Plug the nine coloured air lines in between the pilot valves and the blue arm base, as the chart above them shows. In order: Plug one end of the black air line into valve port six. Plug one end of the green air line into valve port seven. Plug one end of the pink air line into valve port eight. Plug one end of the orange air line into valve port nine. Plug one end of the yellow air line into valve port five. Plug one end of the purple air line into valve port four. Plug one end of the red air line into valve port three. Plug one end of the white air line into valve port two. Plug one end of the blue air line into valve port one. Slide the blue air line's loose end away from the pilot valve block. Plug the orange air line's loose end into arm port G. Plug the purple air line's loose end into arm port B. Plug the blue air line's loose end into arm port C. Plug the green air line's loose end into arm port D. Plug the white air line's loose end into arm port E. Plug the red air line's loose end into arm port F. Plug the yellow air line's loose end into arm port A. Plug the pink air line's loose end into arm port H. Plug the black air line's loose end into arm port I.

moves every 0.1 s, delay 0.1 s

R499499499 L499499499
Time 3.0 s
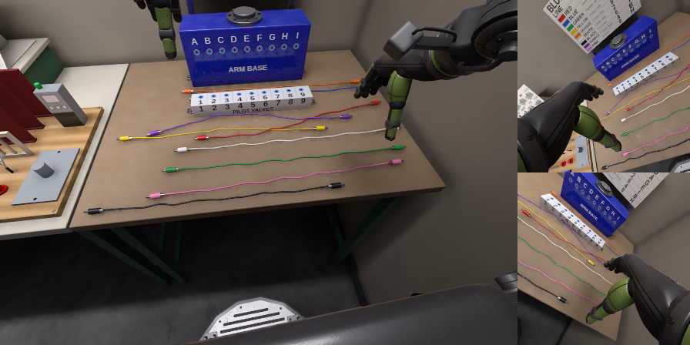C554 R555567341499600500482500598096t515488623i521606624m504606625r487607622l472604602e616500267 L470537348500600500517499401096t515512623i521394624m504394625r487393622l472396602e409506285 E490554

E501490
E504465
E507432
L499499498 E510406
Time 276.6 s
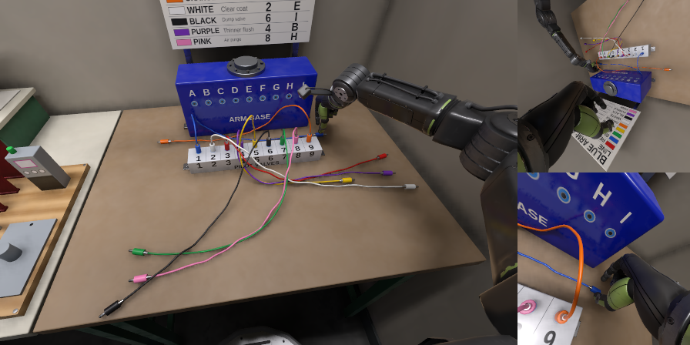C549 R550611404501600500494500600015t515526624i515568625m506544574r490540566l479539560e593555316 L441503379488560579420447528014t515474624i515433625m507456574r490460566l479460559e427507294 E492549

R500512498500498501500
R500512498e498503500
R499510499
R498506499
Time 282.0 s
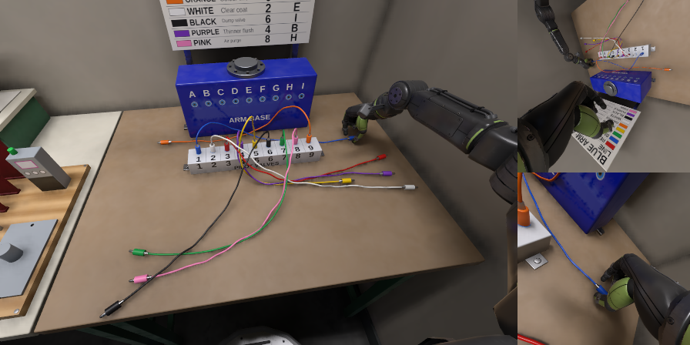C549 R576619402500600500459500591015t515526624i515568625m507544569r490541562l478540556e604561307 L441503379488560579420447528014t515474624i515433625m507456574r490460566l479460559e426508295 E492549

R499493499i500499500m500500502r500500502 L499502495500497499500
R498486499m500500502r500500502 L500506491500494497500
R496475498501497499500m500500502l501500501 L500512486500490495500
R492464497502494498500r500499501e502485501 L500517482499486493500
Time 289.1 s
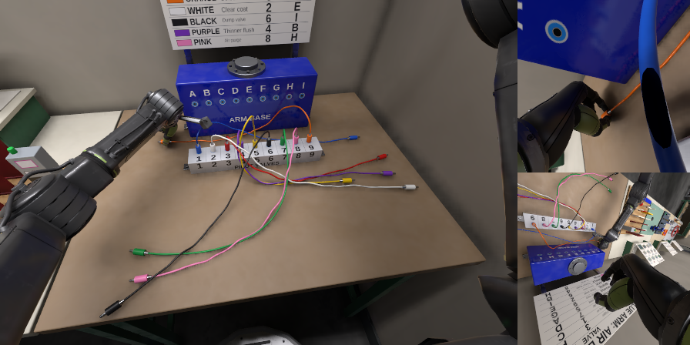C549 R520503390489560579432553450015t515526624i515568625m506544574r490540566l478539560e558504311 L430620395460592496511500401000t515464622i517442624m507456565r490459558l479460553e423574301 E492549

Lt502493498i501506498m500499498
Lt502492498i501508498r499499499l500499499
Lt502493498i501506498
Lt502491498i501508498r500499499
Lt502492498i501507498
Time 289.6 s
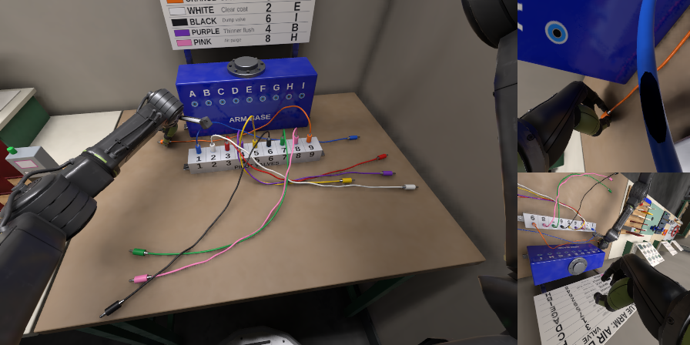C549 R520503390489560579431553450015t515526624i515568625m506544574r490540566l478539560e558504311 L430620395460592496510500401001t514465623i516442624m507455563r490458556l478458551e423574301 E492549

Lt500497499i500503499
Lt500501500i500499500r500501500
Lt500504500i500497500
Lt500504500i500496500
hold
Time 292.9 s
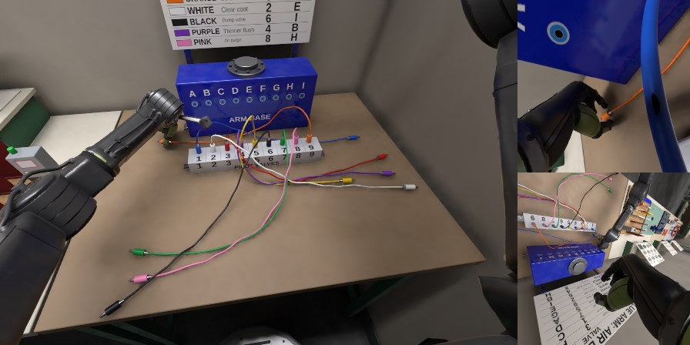C549 R520503390489560579432553450015t515526624i515568625m506544574r490540566l478539560e558504311 L430620395460592496510500401015t515474624i517431625m506457571r491460562l478460556e423574301 E492549

Lt500493500i499503500
Lt500494500
Lt500495500i500505500
Li500505500
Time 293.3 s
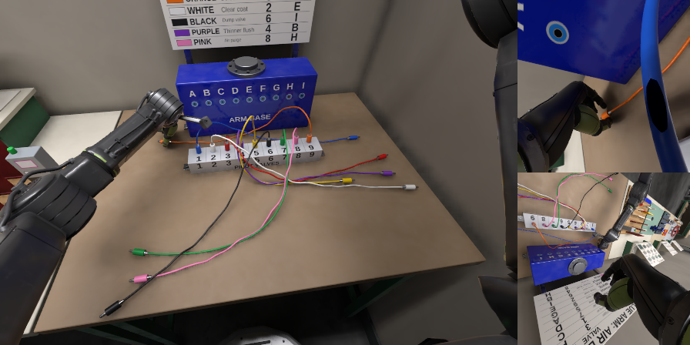C549 R520503390489560579432553450015t515526624i515568625m506544574r490540566l478539560e558504311 L429620395460592496511500401009t515468624i515432625m506457574r490460566l478461560e423574301 E492549

Lt500496500i500505500
Lt500496500i500505500
Lt500496500i500505500
Lt500499500
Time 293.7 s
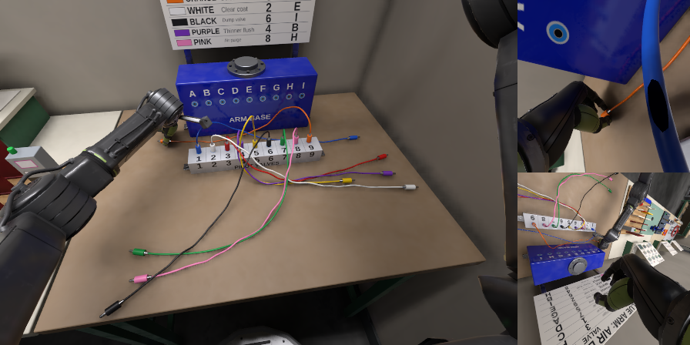C549 R520503390489560579432553450015t515526624i515568625m506544574r490540566l478539560e558504311 L429620395460592496511500401002t515464625i515437626m506457574r490460566l478461560e423574301 E492549

L500499498t502490496i502511496m500500499r500500499l501499499
Lt503480492i504520492m500500497r500500497l501500497
Lt504472487i505526488l501499497
Lm500500497r500500497
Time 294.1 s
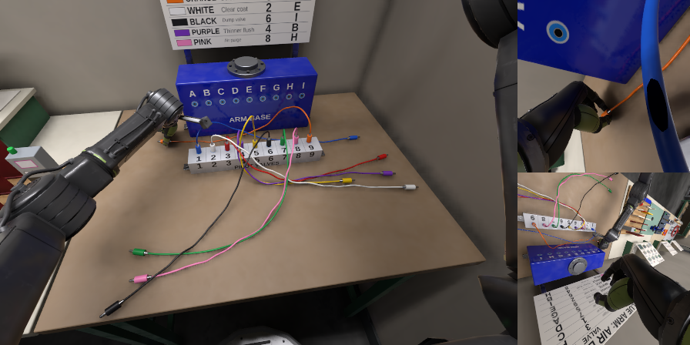C549 R520503390489560579432553450015t515526624i515568625m506544574r490540566l478539560e558504311 L429620395460592496511500401000t515463624i516440625m506456572r490460565l479461558e423574301 E492549

Lm500500497r500500497l501499497
Lm500500497
Lm500500497r500500497
Lm500500497r500499497l500500498
hold
L499497499m500500497r500499497l500500498
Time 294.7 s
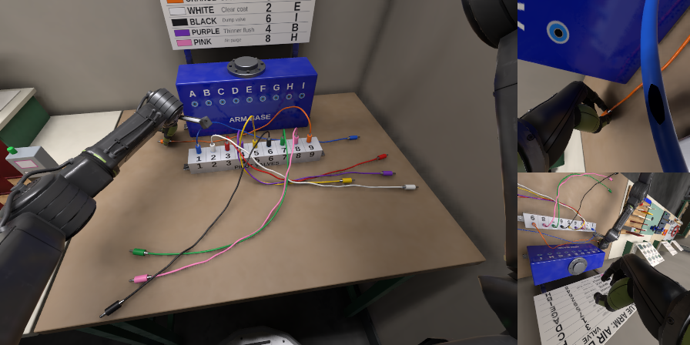C549 R520503390489560579431553450015t515526624i515568625m506544574r490540566l478539560e558504311 L429620395460592496511500401000t515462624i516440625m506456567r490460560l479460554e423574301 E492549

L497495498500501500500
L494493495500504500500m500500497r500499498l500499498
L492493492500507500500
L491495488500511500500
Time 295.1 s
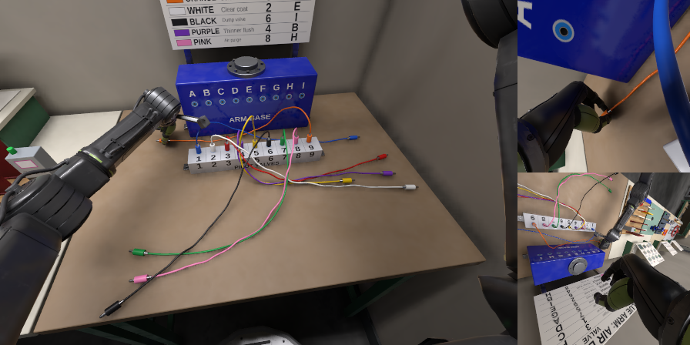C549 R520503390489560579432553450015t515526624i515568625m506544574r490540566l478539560e558504311 L428618394460592497508500400000t515462624i516440625m506456564r490459557l479460552e420574300 E492549

L490497486500515500500i505526488m500499499r500499499l500499499
L489499485499517500500
L490499484499517500500
L491500484500516500500
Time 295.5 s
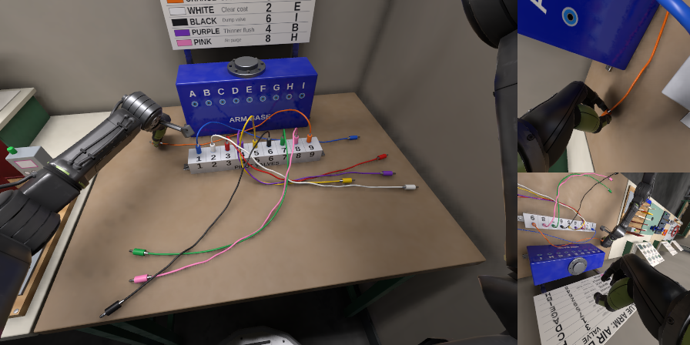C549 R520503390489560579432553450015t515526624i515568625m506544574r490540566l478539560e558504311 L424617390460591505488500401000t515462624i516440625m506455563r490458556l478458551e409576294 E492549

L491500486500515500500
L491502487500513500500
L492503489500510500500
L494504492500506500500
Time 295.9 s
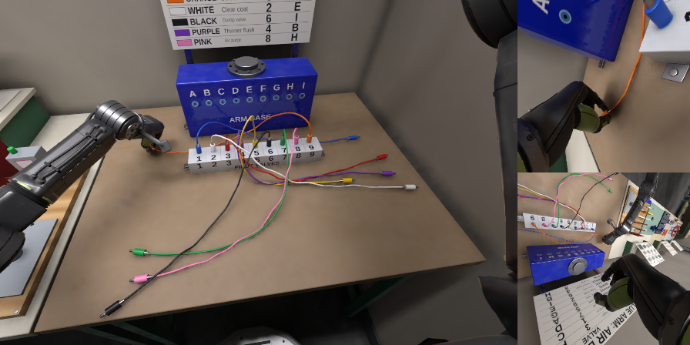C549 R520503390489560579432553450015t515526624i515568625m506544574r490540566l478539560e558504311 L420618384461591514466500406000t515462624i516440625m506455563r490458556l478458550e399577286 E492549

L497503495500503499500
hold
hold
hold
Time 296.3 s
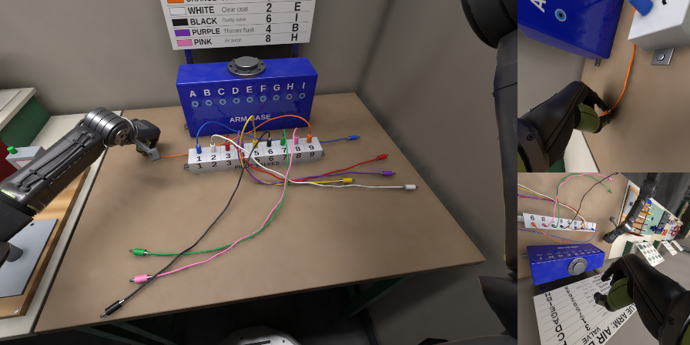C549 R520503390489560579432553450015t515526624i515568625m506544574r490540566l478539560e558504311 L418619382463591516460500408000t515462624i516440625m506455563r490458556l478458550e396578283 E492549

hold
hold
L501499499
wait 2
Lt501486495i502513495
Lt501500500i500501500
Lt500502500i500498500
Lt500504500i500496500
Lt500510500i500492500m500500502r500501502l500501501
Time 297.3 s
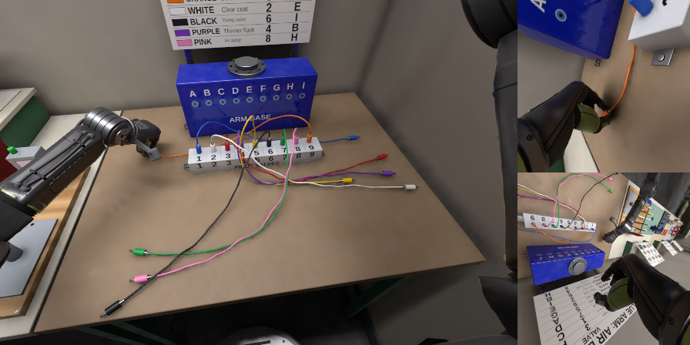C549 R520503390489560579432553450015t515526624i515568625m506544574r490540566l478539560e558504311 L418619382463591516460500408002t515464624i515438625m506455563r490458556l478458550e396578283 E492549

Lt500511500i500492500m500503504r500502506l501502505
Lt500507500i500498500m500500505r500501505l500501504
Lm500500506r500501503l501502504
L501497499m500500506r500500502l500501504
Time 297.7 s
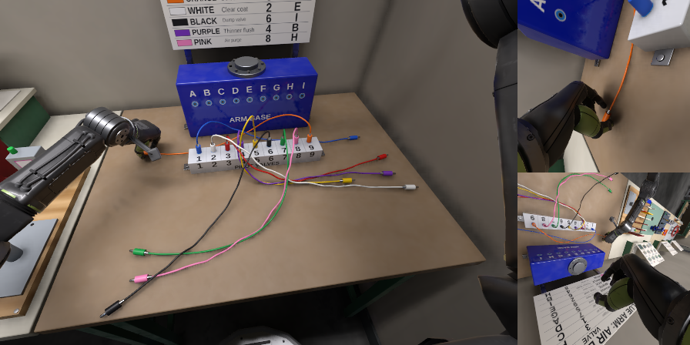C549 R520503390489560579432553450015t515526624i515568625m506544574r490540566l478539560e558504311 L418619382463591516460500408015t515474624i515431625m506457566r490459561l478460554e396578283 E492549

L501493499m500500506r500500502l501501504
L500488499m500501503r500500502
L500483499m500500502r500500502
L501483499r500500502l500500501
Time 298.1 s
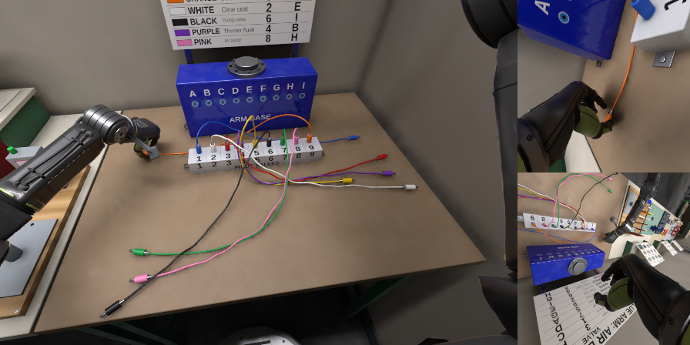C549 R520503390489560579432553450015t515526624i515568625m506544574r490540566l478539560e558504311 L419617382463591516460500408014t515474624i516433625m507457573r490459563l479461558e396577283 E492549

L501487499r500500502
L500492499r500500502
hold
hold
